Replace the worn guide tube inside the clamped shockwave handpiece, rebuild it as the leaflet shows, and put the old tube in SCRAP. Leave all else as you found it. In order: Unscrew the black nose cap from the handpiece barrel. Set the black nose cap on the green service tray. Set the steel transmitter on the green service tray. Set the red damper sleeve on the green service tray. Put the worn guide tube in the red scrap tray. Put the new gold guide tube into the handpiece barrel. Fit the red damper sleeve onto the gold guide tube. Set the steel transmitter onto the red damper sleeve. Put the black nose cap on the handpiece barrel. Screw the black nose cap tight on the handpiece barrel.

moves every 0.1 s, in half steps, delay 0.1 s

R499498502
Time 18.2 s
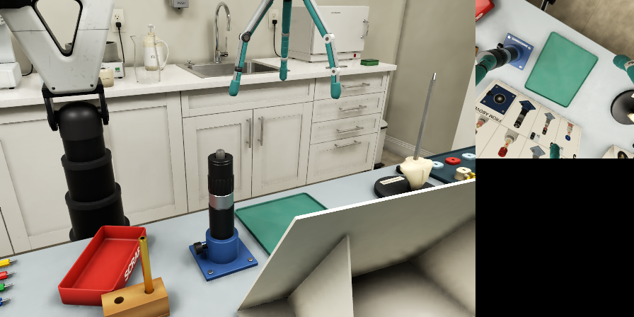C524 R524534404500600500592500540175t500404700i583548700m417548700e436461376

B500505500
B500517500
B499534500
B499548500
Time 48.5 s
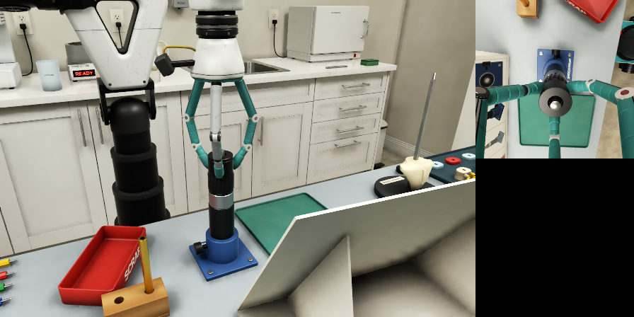C524 R496562381500600500474500597034t500478698i520512699m479512699e411473352

R501494506498362499500
R501494506500362500500
R501494506498362499500e498506499
R501494506500362500500
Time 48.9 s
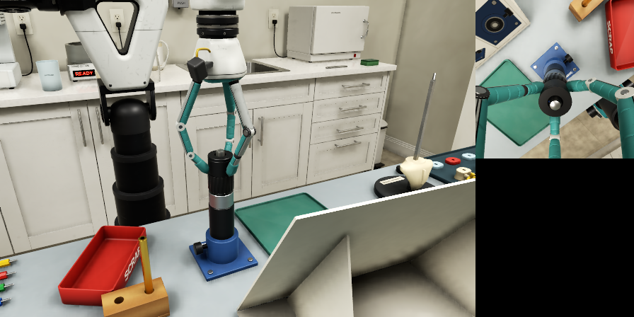C524 R496562381500600500418500557034t500478698i521512699m480512699e411475351

R499494504498362499500
R500494503500368500500
R500492503500406500500i456474478
R502492501500448500500
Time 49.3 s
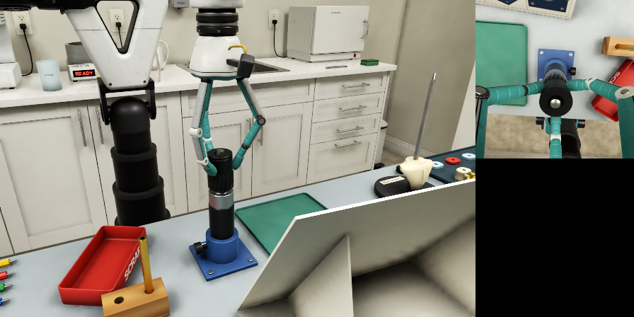C524 R496562381500600500401500487034t500478698i522511699m481513698e411477351

hold
hold
Rt500532488i456475477m541474478
hold
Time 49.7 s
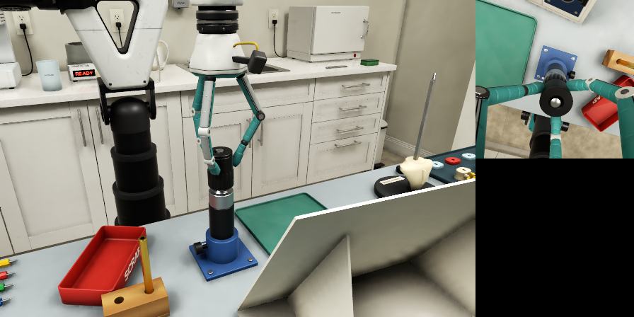C524 R496561381500600500402500479034t500478698i521512699m480513698e410477351

hold
R500470503500510500500e497476503
R500440503500520500500
R500400503500528500500
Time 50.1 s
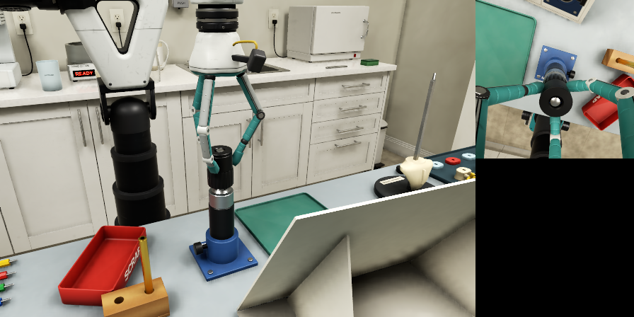C524 R496556381501600500401501485034t500478698i521512699m479512699e410474351

R502376507499530502500
R509364518499528502500i456474477m543477478e502420520
R518370538499528502500
R536402570500528500500
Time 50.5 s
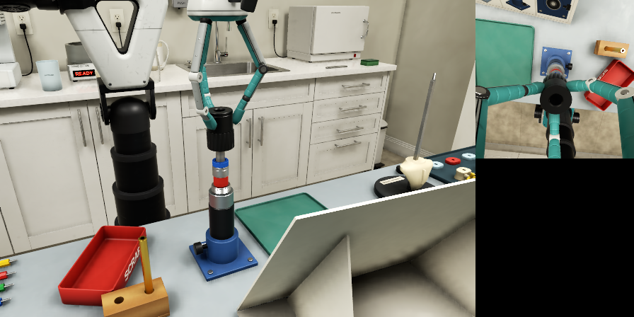C524 R497537383500600500400500500033t500478698i521512699m480512699e410461354

R550444597500530500500
R557502608502530501500e582480535
R555548606502530501500e586500534
R548588593500528500500e580524526
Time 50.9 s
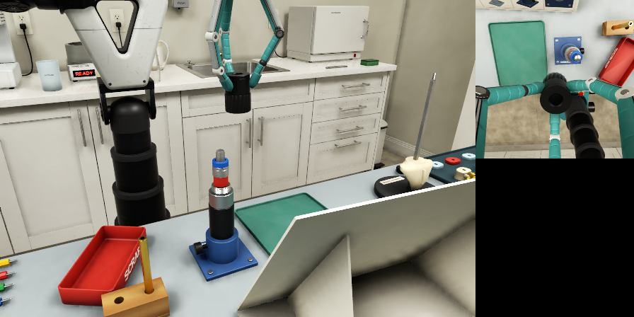C524 R506533399500600500402500517033t500478698i521512699m480512699e423456360

R540610578500528500500e572542519
R531626561500528500500e561554513
R524632550501530498500t500531488i455476477e552564509
R520636539501530498500e546564509
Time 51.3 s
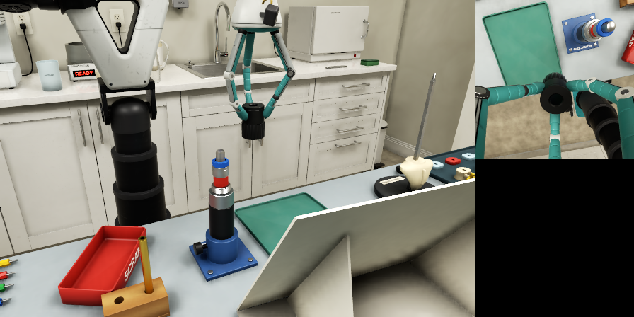C524 R512553410499600500406499534033t500478698i521512699m480512699e435463364

R515638533500528497500e541570507
R511642524498528499500i455474476m544476477e538574507
R509642518498528499500e535584508
R506638512500524500500e529584508
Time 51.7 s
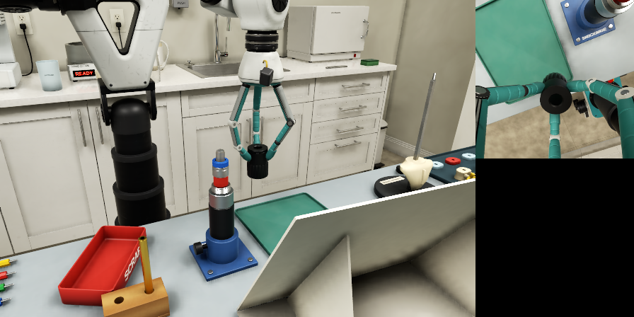C524 R514577414500600500413500549033t500478698i521512699m479512699e442476365

R502630510500516500500e522580508
R503602505t500532488i454474475m545476476e515562507
R501576506500504497500
R500542503
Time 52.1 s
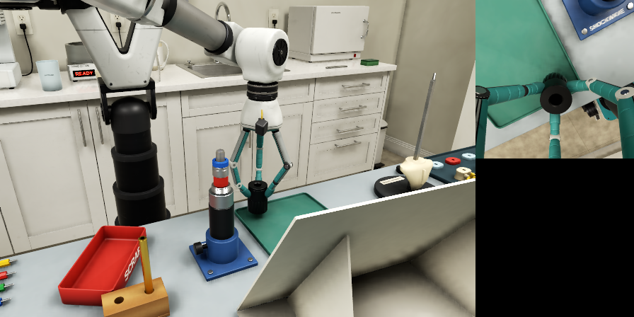C524 R515596415499600500416499555033t500478698i521512699m480512698e446487367

R500518503
Ri454475476
hold
hold
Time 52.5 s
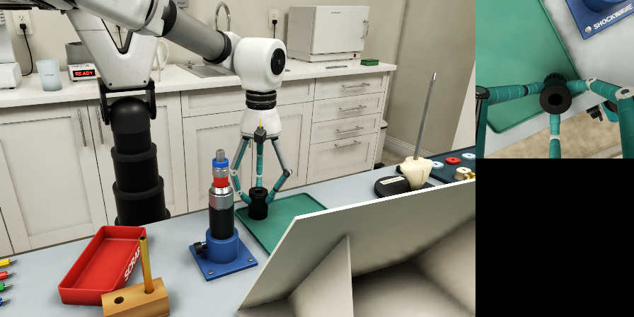C524 R515597415501600500417501556033t500478698i521512698m480512698e446488366

R499504502t500517495i475487491m524487491
R499500502t500499500i500500501m500500501
R499498502m499500500
R499496502t500499500i501500500m499501500
Rt500499500i501500500m499501500
R500490503t500498500i502501499m499501500
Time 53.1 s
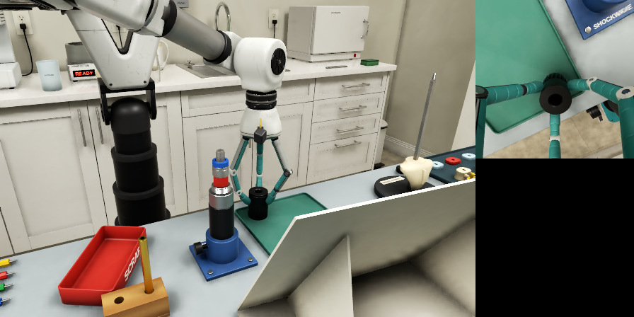C524 R515597415500600500417500556039t500475698i523513699m477513699e446488366

R500478503t500494501i504503500m496502500
R500458503
R497426497t500496501
R496398492
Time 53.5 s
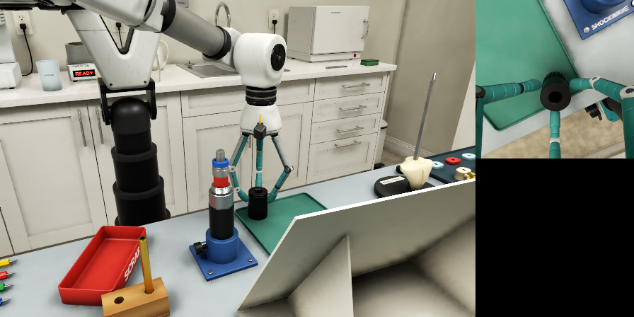C524 R515593415501600500417500556049t500470699i527516699m474516699e445485366

R489380481m499500500
R484374472t500499500e457420483
R476378457
R470384445
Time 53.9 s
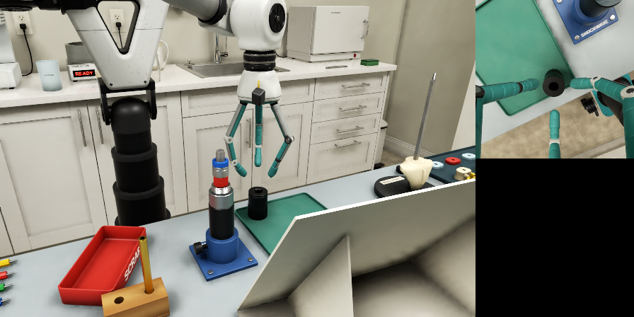C524 R513574411501600500417501556050t500468699i527516699m473516699e438472363

R463396434
R458408422
R454422411
R449436404e410468474
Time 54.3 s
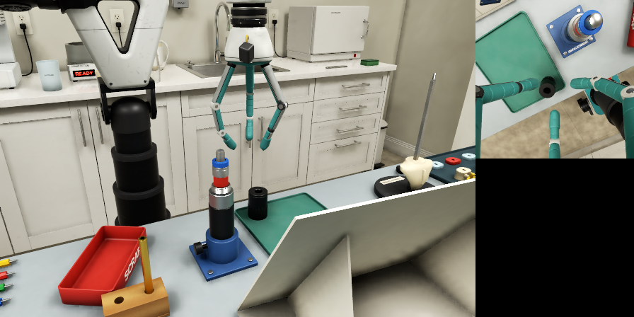C524 R505555398501600500417501555050t500468699i527516699m473516699e424464358

R449462404
R454488414
R468530441
R484562466
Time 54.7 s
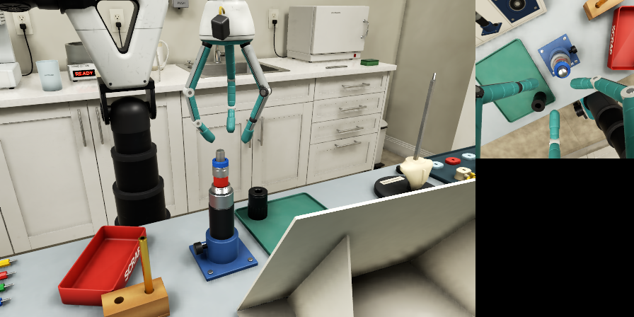C524 R497551383501600500417501556050t500468699i527516699m473516699e411463354

R496572489
R501562498
R500538503
hold
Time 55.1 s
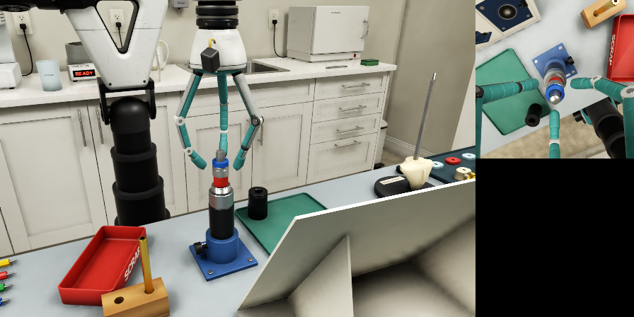C524 R496562381500600500417500555050t500468699i527516699m473516699e411469352

hold
hold
hold
Rt500505500i496497500m504498500
R503498503500502500500t500511500i491494500m509495500
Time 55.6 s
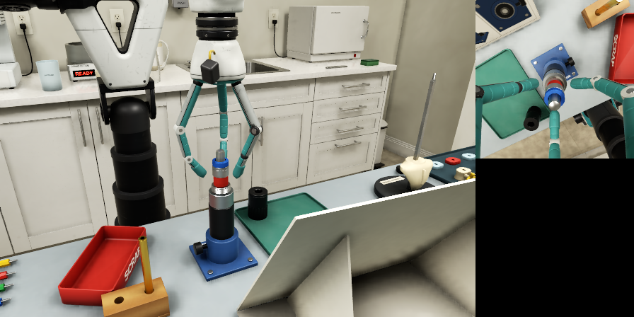C524 R496563381500600500417500555050t500468699i527516699m473516699e411470352

R503498503500504500500t500511500i490494500m509495500
Rt500510500i491495500m509495500
R500500503499504502500t500504499i495497499m504498499
R500500503499504502500t500508497i488493495m511494496
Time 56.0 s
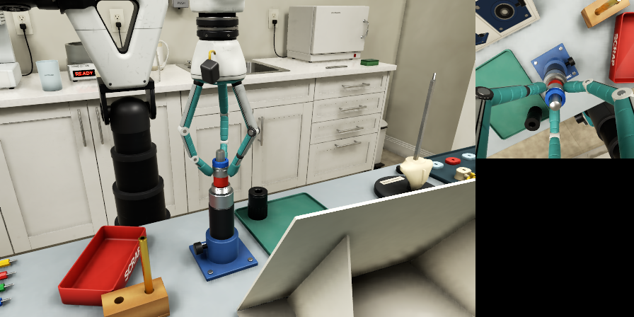C524 R496563381500600500418500557025t500482699i517510700m483509699e412470352

Rt500511496i485491494m513492495e502494501
R500494503t500510497i486492495m513493496
R500474503500496500500
R505454507500492500500i486493495
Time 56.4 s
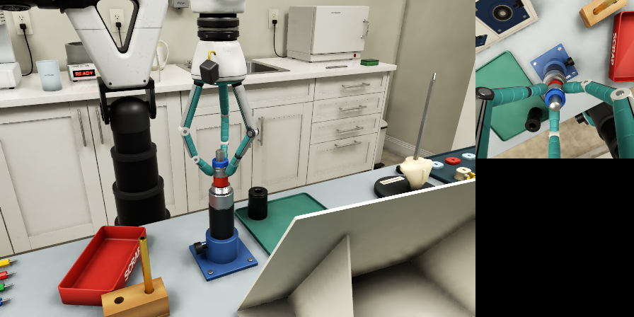C524 R496563381500600500419500558022t500483698i516509699m484508698e412468353

R524454514
R547474528
R575508540t500510497i484491494m516493494e578506524
R596538550t500512496i482489493m518491493
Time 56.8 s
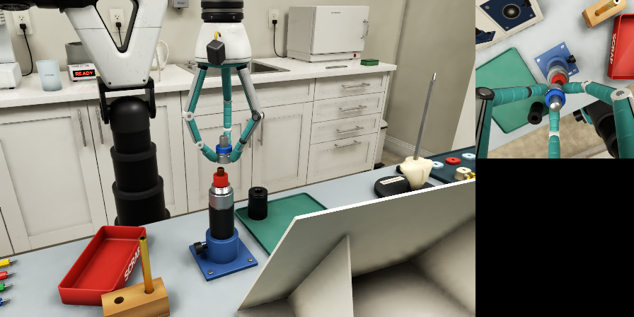C524 R501557383500600500417500555022t500483698i516509699m484508698e418467355

R604564553t500514495i480488492m520490492
R599580552
R587596545
R575606540t500513496e576570536
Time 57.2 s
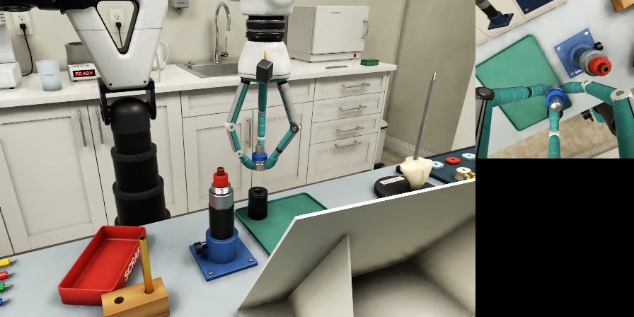C524 R517568391499600500417499555022t500484698i516509699m485508698e436475361

R562618532e566574536
R550624527e555576534
R535626520e543580530
R523620513e530578524
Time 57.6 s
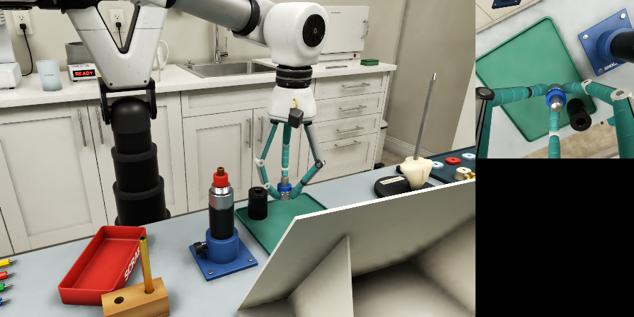C524 R528588396499600500417499555022t500484698i516509699m485508698e447488367

R512598507m520491492e519564518
R505570504
R502538504
R500516503
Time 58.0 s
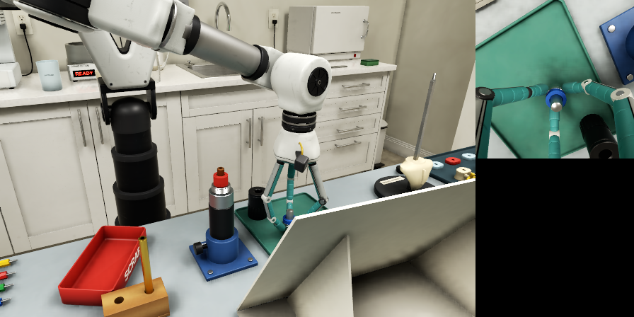C524 R530605397499600500417499555021t500484698i516509699m485508698e450497370

hold
hold
Ri479488491m520492492
hold
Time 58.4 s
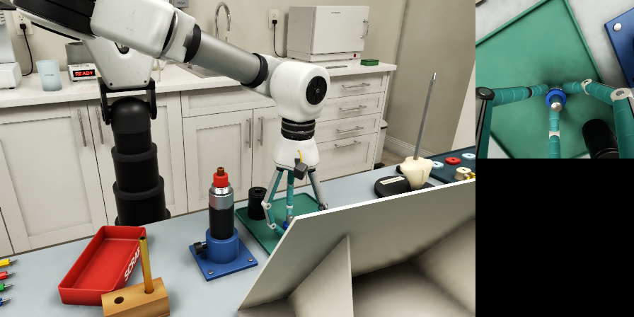C524 R530606397500600500417500555021t500484698i516509699m485508698e450497370

hold
hold
R499498502
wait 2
R499498502t500506498i489494496m511496497
Rt500501500i499500500m500500501
R499496502t500499500i501500500m499500500
Rt500499500i501501500m499501500
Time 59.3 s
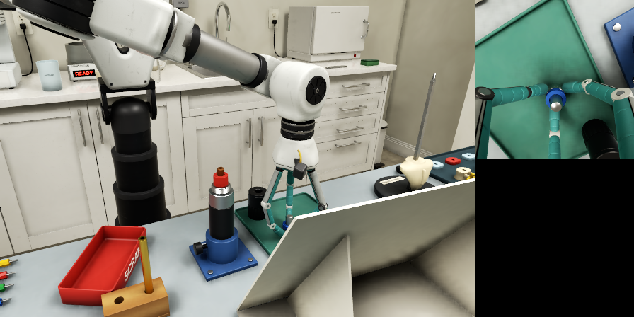C524 R530606397500600500417500555024t500483698i517510699m483509699e450497370

R500494503t500498500i502501500m499501499
R500490503t500498500i502501500m498501500
R499474502t500498500m498501500
R497452500t500497500i502501500m498501500
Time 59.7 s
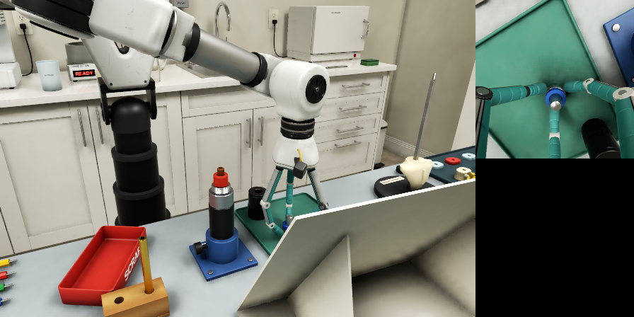C524 R530605397500600500417500555029t500480698i519511699m482510698e449496369

R493420499t500497501i502501500m498502501
R488394496t500497501i502501500m498502501e475434480
R481380492t500498501e468424476
R472374487500500500500e463422475
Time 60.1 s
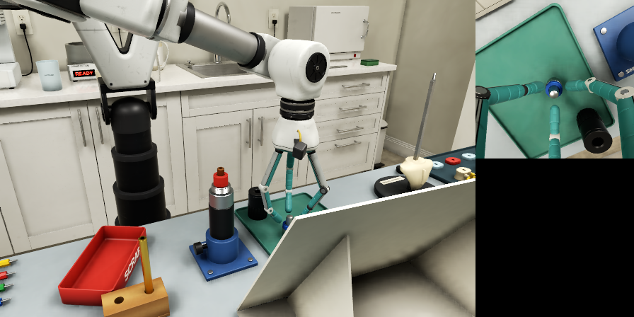C524 R528592397500600500417500555035t500476699i521512699m479512699e446487366

R461378484t500499500m499500500
R452380479
R442386473e436430471
R433394469e424434470
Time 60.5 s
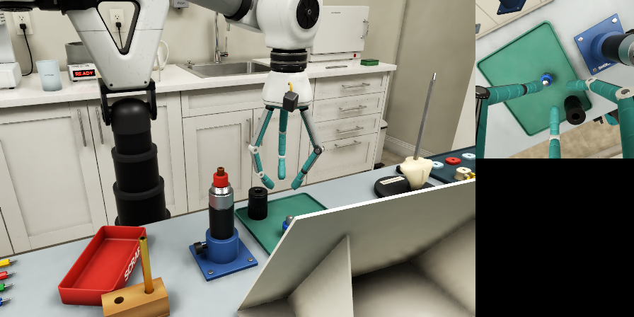C524 R522571393501600500417501555037t500475699i522512699m478512699e436475361

R421406464e414438469
R412422460
R406450455
R407484456
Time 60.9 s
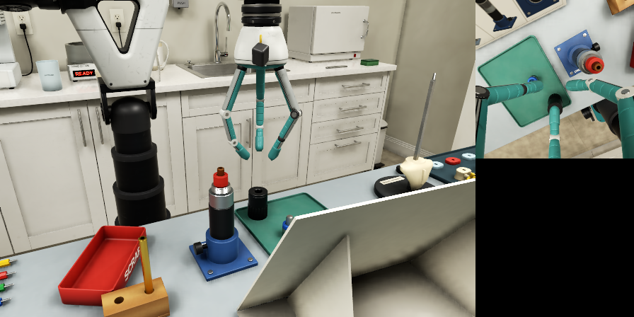C524 R509556387501600500417501555037t500475699i522512699m478512699e421465356

R427528467
R452564479e461532481
R478574492e486534489
R494564498
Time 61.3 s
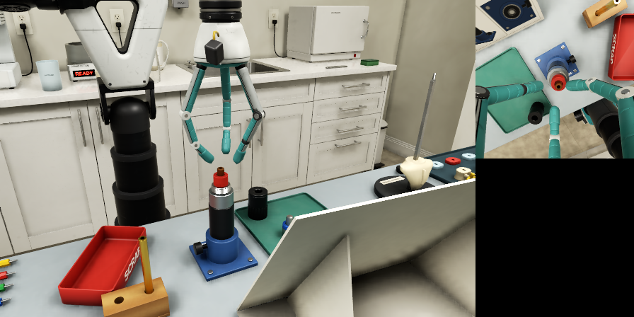C524 R496563381500600500417500555037t500475699i522512699m478512699e411469352

R500538503
hold
hold
hold
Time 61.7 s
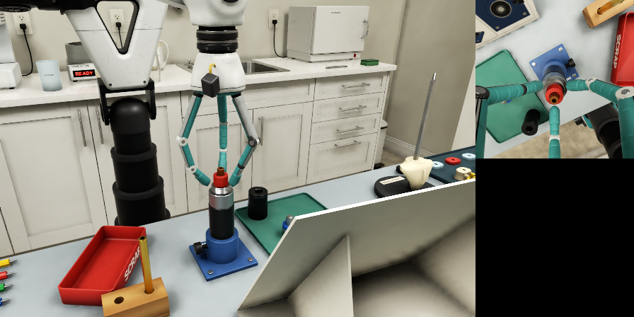C524 R496568381500600500417500555037t500475699i522512699m478512699e412472352

hold
Rt500505500i496498500m505498500
R502500501500502500500t500510500i491495500m509495500
R502498501500504500500t500504499i495497499m505497499
Rt500500501i500500501m500499500
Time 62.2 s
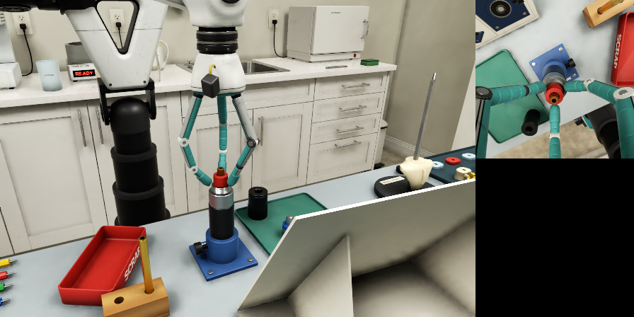C524 R496568381500600500417500556023t500482699i516509699m484509699e412472352

R500498503500504500500t500504499i496498499m505497499
R500498503500504500500t500512497i487493496m514492496
Rt500517494i479488492m521488492
R500494503t500517494i478487491m522488491
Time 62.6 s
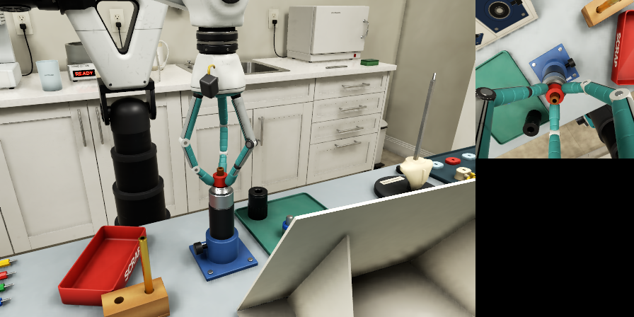C524 R496568381500600500418500558020t500484699i514508699m486508699e412472352

R500474503500498500500
R502446504500494500500
R507414503t500515495i480488491
R520398504e504446514
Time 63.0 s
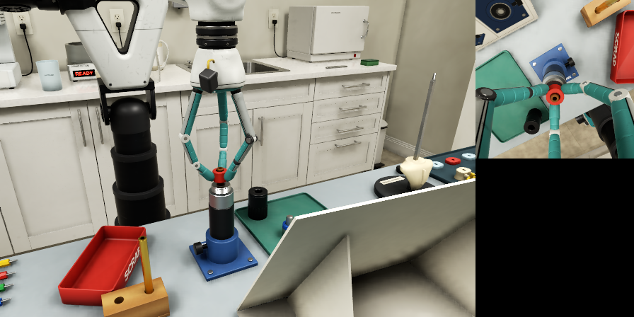C524 R496563381500600500417500557019t500485698i514508699m486508699e411468353

R550422502499498502500
R580462503
R601518502
R608558500
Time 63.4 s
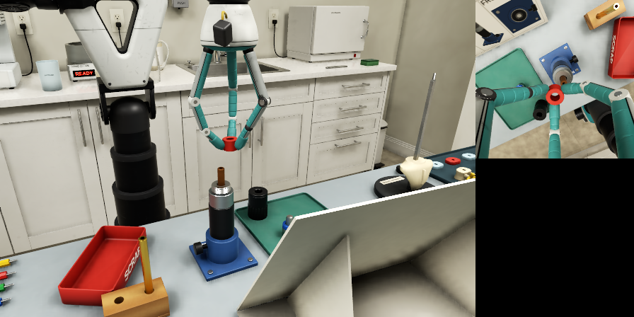C524 R504552381500600500417500555019t500485698i514508699m486508699e420465356

R600588501e590560526
R587606501e580568526
R570616503e568574524
R558624501e556580522
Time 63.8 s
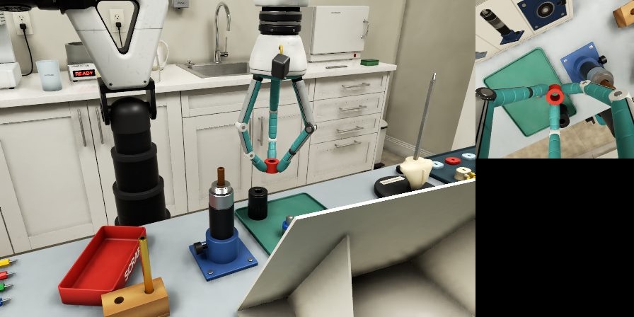C524 R521566380499600500417499555019t500485698i514508699m486508699e435476361

R546628501e545582521
R534632502e539584521
R522632502e526582519
R513622503e523574519
